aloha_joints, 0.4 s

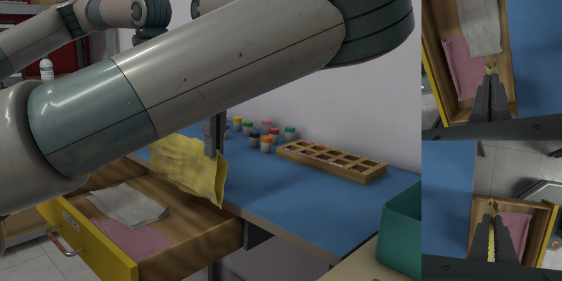R joints 121 40 -100 118 115 -88 -15, 492 -170 918, 1 0 -100, -100 0 -1, 9. L joints 113 22 -90 111 113 -90 -1, 489 34 917, 1 0 -100, 100 1 1, 2. Torso joints 485. Base. Camera 32 -687 1155, 63 72 -30, 76 -65 1
[1.981, 0.385, -1.576, 1.934, 1.969, -1.575, -0.015, 0.02, 2.111, 0.691, -1.749, 2.057, 2.005, -1.539, -0.255, 0.07, 0.485, 0.000, 0.000, 0.000]

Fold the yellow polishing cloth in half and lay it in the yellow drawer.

[1.974, 0.461, -1.573, 2.150, 1.969, -1.527, 0.116, 0.00, 2.109, 0.651, -1.738, 2.227, 2.007, -1.453, -0.062, 0.04, 0.485, 0.000, 0.000, 0.000]
